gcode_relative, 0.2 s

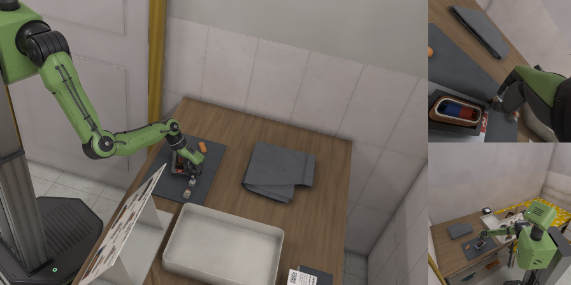R 403 -533 46, -13 -14 -98, 50 -86 6, 11, tips 15 29 124, 15 64 125, 7 44 75, -10 40 66. Camera -504 -1316 1312, 59 45 -67, 68 -72 11

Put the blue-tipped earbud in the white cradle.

G91 G1 X-0.1 Y0.1 Z-6.1 A0.3 B0.0 C0.1 S10.6
